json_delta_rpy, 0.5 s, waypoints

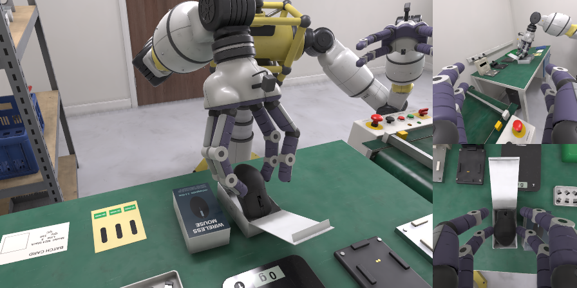R 1064 -172 911, 43 17 -89, 37 -93 0, 78, tips 29 -52 234, 29 51 235, -29 42 238, -29 -43 239. L 617 381 1045, 81 -58 -7, -58 -78 -24, 202, tips 29 117 235, 29 -117 234, -29 -117 234, -29 117 234. Camera 1550 -310 1306, -84 9 -54, 9 100 3

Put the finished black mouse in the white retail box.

{"right": {"position": {"x": 1.3, "y": 0.8, "z": -21.1}, "rotation": {"roll": 0.2, "pitch": 0.5, "yaw": 0.5}, "thumb": {"thumb_x": 0.0, "thumb_y": -0.1, "thumb_z": 0.0}, "index": {"index_x": 0.0, "index_y": 0.1, "index_z": -0.1}, "middle": {"middle_x": 0.0, "middle_y": -15.8, "middle_z": -3.3}, "ring": {"ring_x": 0.0, "ring_y": 15.8, "ring_z": -3.2}}, "left": {"position": {"x": 0.1, "y": 0.0, "z": -0.1}}}
